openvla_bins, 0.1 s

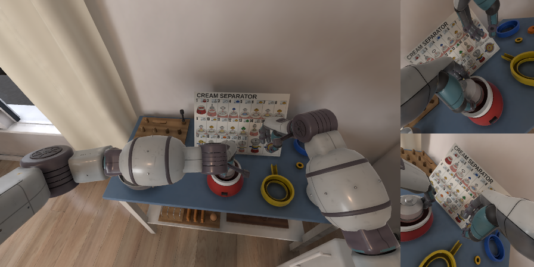R 273 43 762, 6 65 76, -24 -73 64, 26, tips 21 35 153, 34 82 154, 9 81 154. L 106 129 783, 5 63 78, -33 74 -58, 59, tips 21 -17 153, 34 -97 154, 9 -96 154. Base. Camera 810, -6 -65 -76

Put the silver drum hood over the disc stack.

128 128 128 128 128 128 57 128 128 128 128 128 128 128 128 128 128 128 129 128 128 128 95 128 128 128 128 128 128 128 128 128 128 128 128
